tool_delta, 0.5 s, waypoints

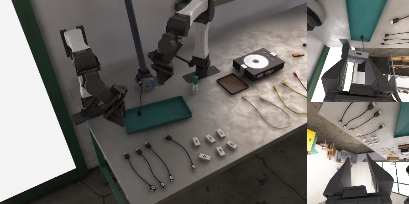R -160 819 782, 69 70 -17, 3 20 98, 48. L -17 850 1044, -57 81 -12, 18 -2 -98, 49. Camera 1056, -4 68 73, 100 6 0

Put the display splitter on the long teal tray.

R523476488506502512503 L546489545508499502490
